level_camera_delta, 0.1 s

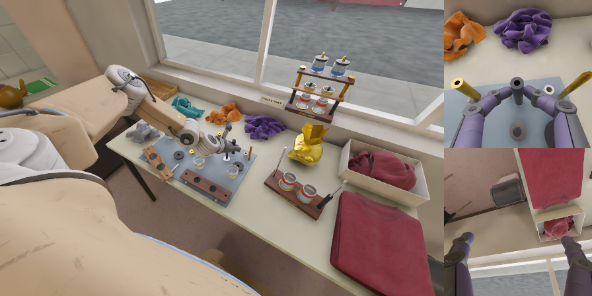R 602 256 20, 32 91 26, -63 0 77, 126, tips 0 -74 146, 0 74 147. L 50 558 521, 45 65 62, 81 0 -59, 14, tips 0 15 146, 0 -15 147. Base. Head 36 48. Camera 627, 0 74 67, 100 0 0

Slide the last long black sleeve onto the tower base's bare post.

R500500500t500500500i500500500 L500500500500500500486t500494498i500508496 B500500500 E500500
